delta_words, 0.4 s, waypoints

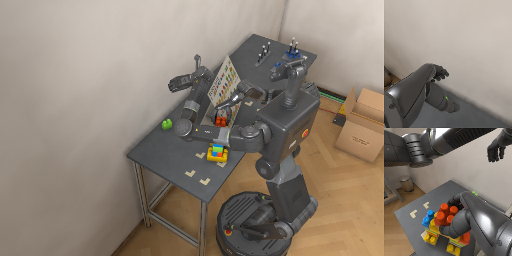R 158 1308 1299, -9 85 -51, -99 -2 15, 50, tips 15 14 124, 21 79 125, 4 80 125, -13 79 122, -27 76 110. L -66 1209 1504, -15 80 59, 98 2 21, 80, tips 16 1 125, 21 -94 126, 4 -94 126, -13 -95 121, -27 -92 108. Base. Camera 1540, 0 72 69, 100 0 0

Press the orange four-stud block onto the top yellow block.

R right 1 down 9 tipaway 0 close 15t501526495i500486498m500493499r500496499l500500500 L right 1 away 1 tipaway 0t500500500i500500500m500500500l499497498 B500500500
